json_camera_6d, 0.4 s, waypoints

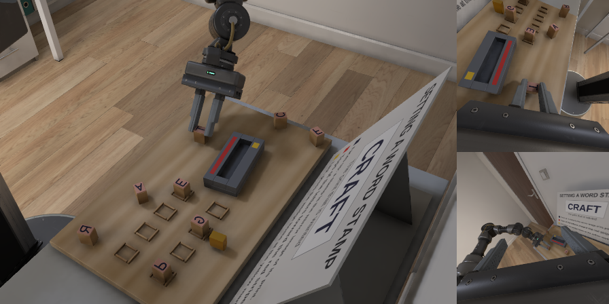R -250 -214 518, 82 -11 56, 38 84 -39, 110. L -53 -47 952, -26 96 7, -91 -27 30, 24. Camera 680, -3 -71 -70
{"right": {"position": [-0.250, -0.214, 0.518], "rotation": [0.426, -0.529, -0.734, 0.379, 0.841, -0.386], "gripper": 0.110}, "left": {"position": [-0.053, -0.047, 0.952], "rotation": [-0.312, -0.015, -0.950, -0.914, -0.268, 0.305], "gripper": 0.024}}

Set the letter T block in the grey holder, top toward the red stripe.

{"right": {"position": [-0.250, -0.214, 0.518], "rotation": [0.426, -0.529, -0.734, 0.379, 0.841, -0.386], "gripper": 0.110}, "left": {"position": [-0.053, -0.051, 0.947], "rotation": [-0.319, -0.017, -0.948, -0.910, -0.273, 0.311], "gripper": 0.000}}
